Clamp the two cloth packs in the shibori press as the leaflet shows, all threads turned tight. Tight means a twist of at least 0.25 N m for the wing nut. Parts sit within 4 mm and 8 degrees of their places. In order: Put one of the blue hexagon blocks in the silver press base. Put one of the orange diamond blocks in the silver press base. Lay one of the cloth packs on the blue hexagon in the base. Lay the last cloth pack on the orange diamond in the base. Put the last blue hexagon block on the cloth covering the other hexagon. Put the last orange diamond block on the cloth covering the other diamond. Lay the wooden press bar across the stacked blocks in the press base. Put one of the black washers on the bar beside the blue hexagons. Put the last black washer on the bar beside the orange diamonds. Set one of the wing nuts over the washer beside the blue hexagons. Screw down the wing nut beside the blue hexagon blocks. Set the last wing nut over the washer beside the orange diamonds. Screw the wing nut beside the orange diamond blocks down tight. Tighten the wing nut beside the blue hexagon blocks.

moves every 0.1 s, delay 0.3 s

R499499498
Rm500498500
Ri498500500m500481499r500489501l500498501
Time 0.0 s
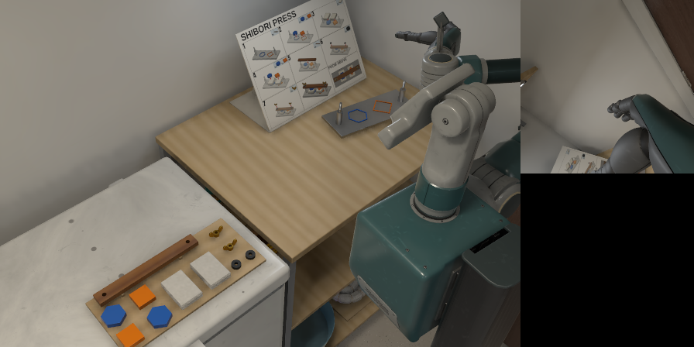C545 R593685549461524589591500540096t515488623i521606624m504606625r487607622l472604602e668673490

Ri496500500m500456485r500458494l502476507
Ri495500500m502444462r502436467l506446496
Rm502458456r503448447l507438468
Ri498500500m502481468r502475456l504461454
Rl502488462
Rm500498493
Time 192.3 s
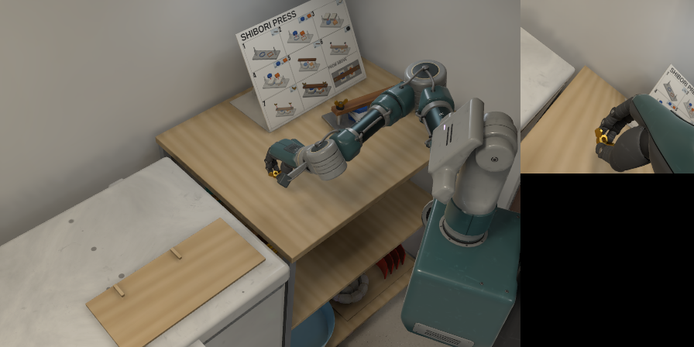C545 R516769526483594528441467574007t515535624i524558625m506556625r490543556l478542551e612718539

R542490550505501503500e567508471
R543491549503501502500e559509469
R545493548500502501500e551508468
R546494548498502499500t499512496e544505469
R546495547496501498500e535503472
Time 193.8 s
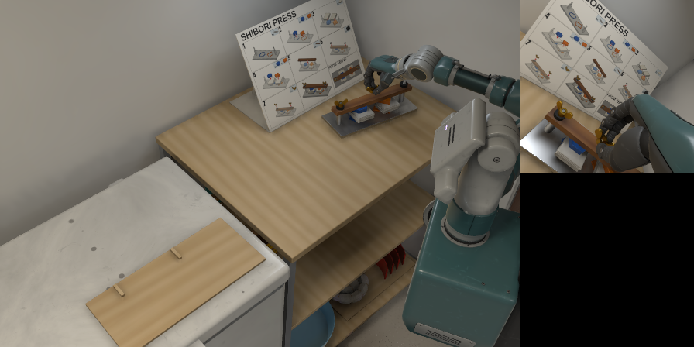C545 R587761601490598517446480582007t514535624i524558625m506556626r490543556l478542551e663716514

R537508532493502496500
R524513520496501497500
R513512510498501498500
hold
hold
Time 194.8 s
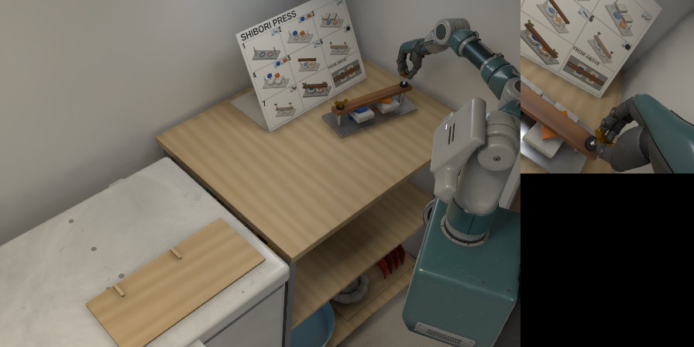C545 R611767622499600500447500585007t514535624i524558625m506556626r490543556l478542551e651718524

hold
hold
Rt501512497i499492497m500493497
hold
hold
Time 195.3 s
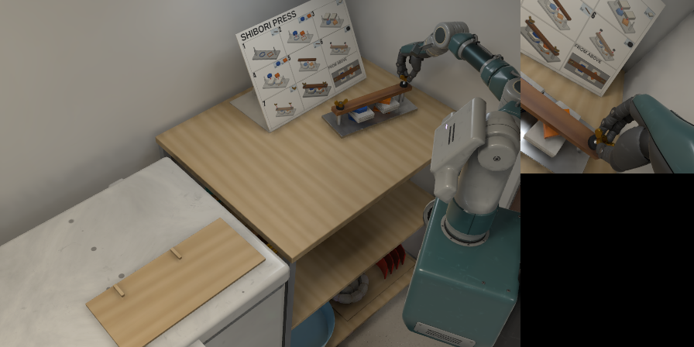C545 R611769622500600500447500585007t514535624i524558625m506556626r490543556l478542551e652718523

hold
R499498498
hold
hold
hold
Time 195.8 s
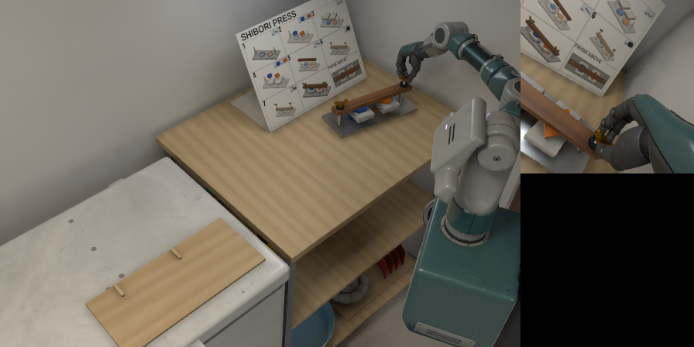C545 R611769622500600500447500585007t514534625i524557625m506556625r490543556l478542551e652718523

R499500498
R499501499
R499501499
R499501499
R499501499
hold
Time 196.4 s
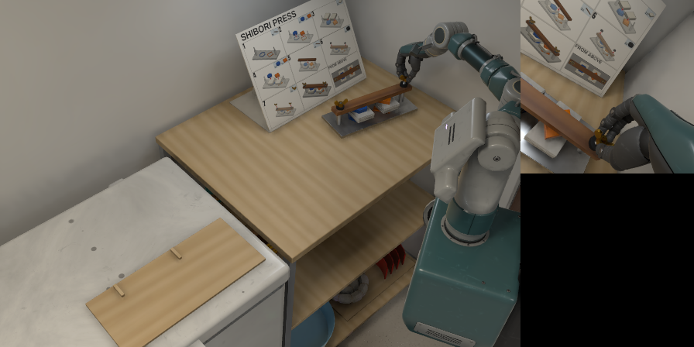C545 R611770622500600500447500585007t514534625i524557625m506556625r490543556l478542551e651718524

R500500499
R500501499
hold
R499501498
R499501498
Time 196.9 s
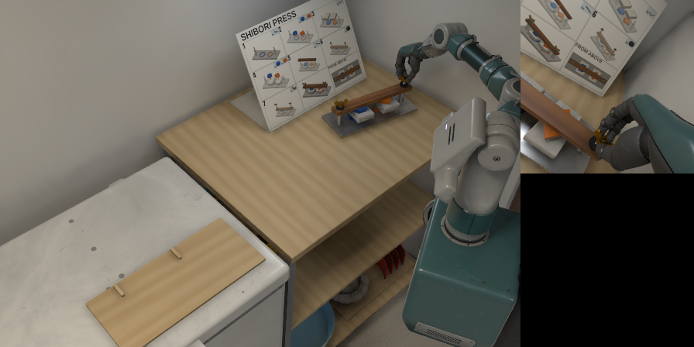C545 R611771622500600500447500585007t514534625i524557625m506556625r490543556l478542551e651718524

R500501498
R500501498
hold
R500498498
hold
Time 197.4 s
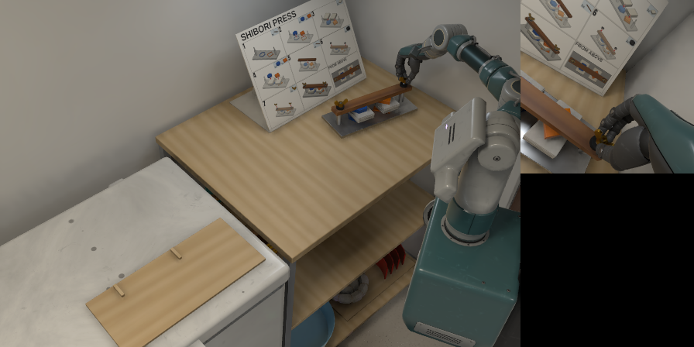C545 R611772623500600500447500585007t514535625i524557625m506556626r490543556l478542551e651718524

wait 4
Rt501509497i498495498m500496498
R499498497t500502500i500499500m500499500
Rt500499500i500501500m500501500
Rt500498500i500501500m500501500
Rt500498500i500502500m500502500
Rt500497500i500502500
Rt500494500i500507500m500508499r500499502l500499501
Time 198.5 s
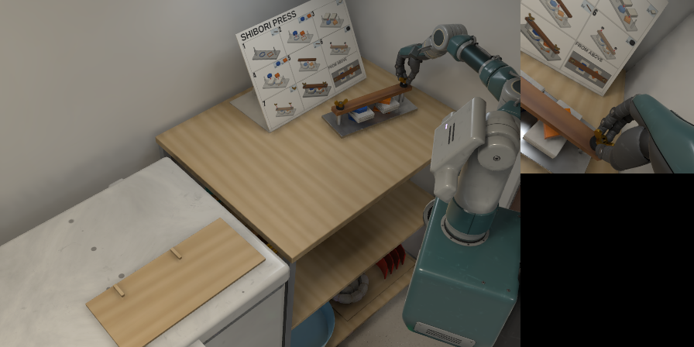C545 R611771622500600500447500585010t514533625i524559625m506558626r490543556l478542551e651718524

Rt501494500i500508500m500511499r501497503l501497503
Ri500506500m500509499r500498506l500499504
Rm500503500r500499504l501499503
Rr500500503l501500506
Rt500500499m500498500r500500502
